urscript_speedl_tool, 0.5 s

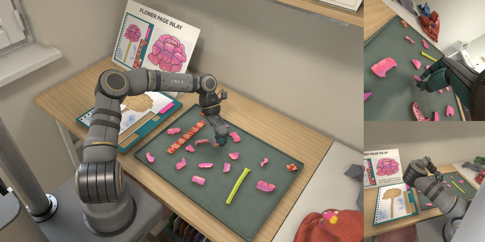R 144 807 695, 2 100 -4, 42 -5 -91, 0, tips 13 30 104, 13 48 105, 5 37 59. Base. Camera 845, 1 71 71, 100 -1 0

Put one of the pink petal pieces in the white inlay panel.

speedl(in_tool([-0.061, -0.200, -0.024, 0.00, 0.05, -1.03]), a=5)
rq_move(255)
set_thumb([0.000, 0.000, 0.000])
set_index([0.000, 0.000, 0.000])
set_middle([0.000, 0.000, 0.000])
set_base([0.000, 0.000, 0.000])
